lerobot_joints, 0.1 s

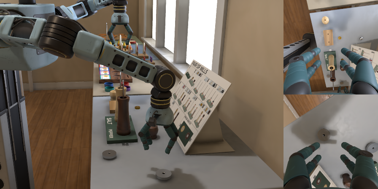R joints 94 34 -123 65 -72 65 38, 573 -271 96, -1 1 -100, -98 21 1, 52, tips 19 -34 131, 19 34 131, -19 34 131, -19 -34 131. L joints 132 79 -110 127 -71 103 56, 354 298 341, 0 0 -100, 99 13 0, 50, tips 19 33 131, 19 -33 131, -19 -33 131, -19 33 131. Torso joints 752. Base. Camera 606 -1130 542, -10 95 -31, 99 11 1
{"right_j1.pos": 94.0, "right_j2.pos": 33.9, "right_j3.pos": -122.8, "right_j4.pos": 64.5, "right_j5.pos": -71.9, "right_j6.pos": 64.5, "right_j7.pos": 37.7, "right_grip.pos": 46, "right_thumb_x.pos": 18.7, "right_thumb_y.pos": -34.0, "right_thumb_z.pos": 130.8, "right_index_x.pos": 18.6, "right_index_y.pos": 33.8, "right_index_z.pos": 131.0, "right_middle_x.pos": -18.6, "right_middle_y.pos": 33.7, "right_middle_z.pos": 131.1, "right_ring_x.pos": -18.6, "right_ring_y.pos": -33.8, "right_ring_z.pos": 131.1, "left_j1.pos": 132.3, "left_j2.pos": 79.1, "left_j3.pos": -109.9, "left_j4.pos": 126.6, "left_j5.pos": -70.8, "left_j6.pos": 102.6, "left_j7.pos": 56.0, "left_grip.pos": 44, "left_thumb_x.pos": 18.6, "left_thumb_y.pos": 32.9, "left_thumb_z.pos": 131.0, "left_index_x.pos": 18.6, "left_index_y.pos": -32.9, "left_index_z.pos": 131.2, "left_middle_x.pos": -18.6, "left_middle_y.pos": -33.5, "left_middle_z.pos": 131.0, "left_ring_x.pos": -18.6, "left_ring_y.pos": 33.4, "left_ring_z.pos": 131.4, "t1.pos": 752.0, "forward.pos": 0.0, "left.pos": 0.0, "turn_left.pos": 0.0}

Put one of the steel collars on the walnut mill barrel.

{"right_j1.pos": 87.0, "right_j2.pos": 30.6, "right_j3.pos": -121.1, "right_j4.pos": 51.2, "right_j5.pos": -70.1, "right_j6.pos": 63.2, "right_j7.pos": 28.9, "right_grip.pos": 47, "right_thumb_x.pos": 18.2, "right_thumb_y.pos": -33.7, "right_thumb_z.pos": 131.1, "right_index_x.pos": 18.6, "right_index_y.pos": 33.9, "right_index_z.pos": 131.3, "right_middle_x.pos": -18.6, "right_middle_y.pos": 33.7, "right_middle_z.pos": 131.2, "right_ring_x.pos": -18.6, "right_ring_y.pos": -34.1, "right_ring_z.pos": 131.2, "left_j1.pos": 132.4, "left_j2.pos": 79.1, "left_j3.pos": -109.9, "left_j4.pos": 126.6, "left_j5.pos": -70.7, "left_j6.pos": 102.7, "left_j7.pos": 56.0, "left_grip.pos": 45, "left_thumb_x.pos": 19.0, "left_thumb_y.pos": 33.5, "left_thumb_z.pos": 131.7, "left_index_x.pos": 18.6, "left_index_y.pos": -32.8, "left_index_z.pos": 131.3, "left_middle_x.pos": -18.6, "left_middle_y.pos": -33.4, "left_middle_z.pos": 131.1, "left_ring_x.pos": -18.6, "left_ring_y.pos": 33.3, "left_ring_z.pos": 131.4, "t1.pos": 751.7, "forward.pos": 0.0, "left.pos": -0.1, "turn_left.pos": 0.0}
